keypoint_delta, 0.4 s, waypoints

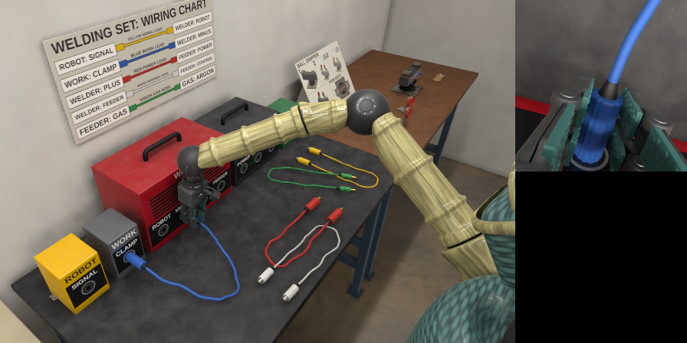R -203 864 915, -9 99 6, -59 0 -81, 25. Base. Camera 932, 0 60 80, 100 0 0

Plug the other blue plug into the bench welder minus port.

R499501500507499510493499491
